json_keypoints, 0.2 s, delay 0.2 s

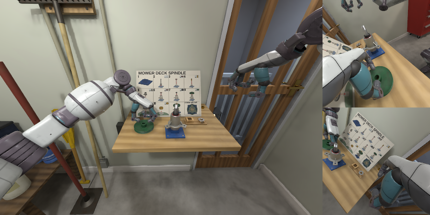R 683 -368 218, 0 0 -100, 95 31 0, 29, tips 24 23 133, 24 92 135, 9 54 93. L 756 68 34, -20 3 -98, 11 99 0, 24, tips 25 -27 133, 25 -89 135, 9 -54 93. Camera 268 -4 381, 88 -4 -47, -5 -100 0
{"right": {"points": [683.6, -367.6, 337.9, 659.6, -375.4, 218.0, 706.5, -359.8, 217.8], "thumb": [24.0, 23.5, 133.4], "index": [24.5, 92.4, 134.8], "middle": [8.7, 54.2, 92.6]}, "left": {"points": [779.8, 65.3, 151.4, 758.5, 90.2, 33.9, 753.8, 46.6, 33.7], "thumb": [24.5, -27.4, 133.3], "index": [25.0, -88.9, 135.1], "middle": [8.7, -54.3, 92.8]}}

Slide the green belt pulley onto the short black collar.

{"right": {"points": [683.9, -367.5, 337.8, 659.6, -375.3, 217.9, 706.9, -359.6, 217.7], "thumb": [24.0, 23.1, 133.0], "index": [24.5, 92.8, 134.8], "middle": [8.7, 54.2, 92.7]}, "left": {"points": [779.5, 64.8, 129.6, 758.2, 89.7, 12.1, 753.5, 46.0, 11.9], "thumb": [24.6, -27.5, 133.3], "index": [25.3, -89.6, 135.5], "middle": [8.7, -54.3, 92.9]}}
